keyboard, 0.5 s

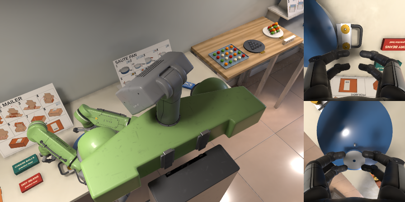R -332 1091 629, 0 100 0, -4 0 100, 35, tips 18 -26 131, 18 25 131, -18 24 130, -18 -25 130. L -534 1101 558, -2 100 4, -84 0 -54, 21, tips 18 19 130, 18 -18 130, -18 -17 130, -18 18 130. Base. Camera 2041, -3 77 64, 100 3 0

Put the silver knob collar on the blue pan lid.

R> d1 f12 x15 L> d1
